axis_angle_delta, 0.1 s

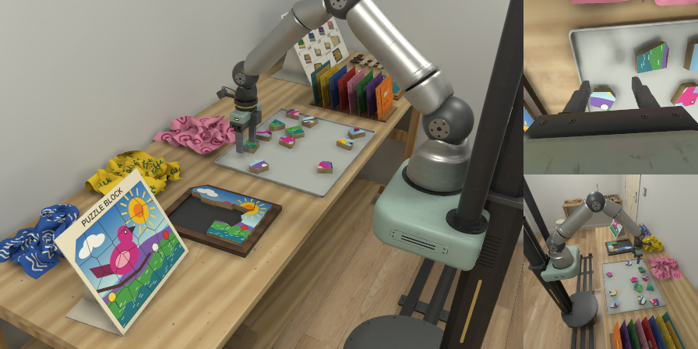R 605 -9 866, 0 0 -100, 2 -100 0, 65. Base. Camera -132 1209 1651, 41 -74 -53, -87 -49 1

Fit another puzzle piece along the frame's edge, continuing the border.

position: 1.7 -5.2 -0.2; rotation: 0.00 0.00 1.00 2.5
